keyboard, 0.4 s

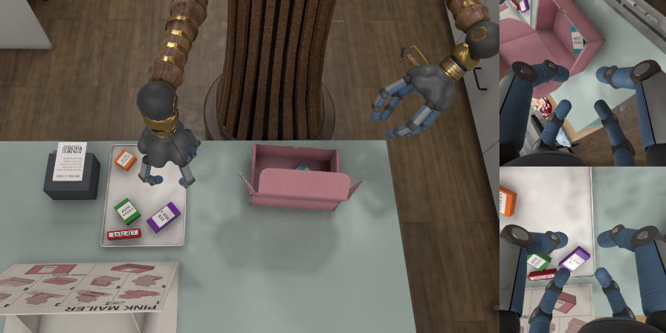R -160 1079 458, 0 99 -11, 65 -8 -75, 65, tips 0 -42 178, 42 0 178, 0 42 178, -43 0 178. L 391 1006 562, -60 71 -38, 5 50 87, 60, tips 0 40 179, 40 0 179, 0 -40 179, -40 0 179. Base. Camera 2040, 3 92 40, 100 -4 0

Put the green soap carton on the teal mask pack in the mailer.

R> a85 f11 s64 i5 e1 l1 z5 thumb 0 -3 1 index 5 0 1 middle 0 4 1 ring -4 0 1
